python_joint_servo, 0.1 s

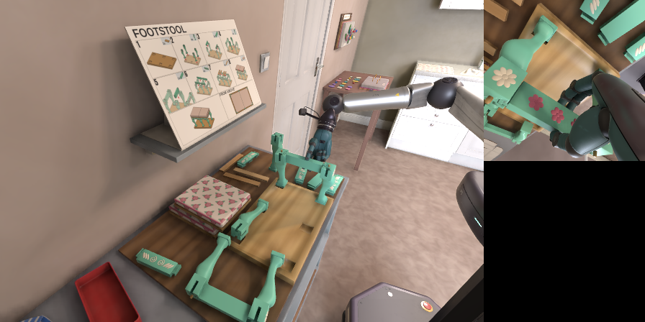R joints 67 83 78 80 138 -69 -78, 578 -83 191, 18 95 -24, -8 -23 -97, 33, tips 14 22 124, 23 70 125, 6 70 125, -10 43 56, -22 42 51. Torso joints 741. Base. Camera 544 661 659, 30 -78 -55, -93 -36 1
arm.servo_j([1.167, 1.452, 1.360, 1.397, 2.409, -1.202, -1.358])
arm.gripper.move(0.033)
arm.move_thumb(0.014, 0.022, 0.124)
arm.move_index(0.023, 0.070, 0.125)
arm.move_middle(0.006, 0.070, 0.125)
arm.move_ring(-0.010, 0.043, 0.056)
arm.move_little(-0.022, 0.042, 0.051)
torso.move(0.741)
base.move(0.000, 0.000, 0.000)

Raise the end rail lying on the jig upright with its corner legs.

arm.servo_j([1.139, 1.441, 1.359, 1.366, 2.421, -1.236, -1.338])
arm.gripper.move(0.018)
arm.move_thumb(0.018, 0.051, 0.116)
arm.move_index(0.023, 0.057, 0.122)
arm.move_middle(0.005, 0.056, 0.120)
arm.move_ring(-0.010, 0.042, 0.056)
arm.move_little(-0.021, 0.041, 0.051)
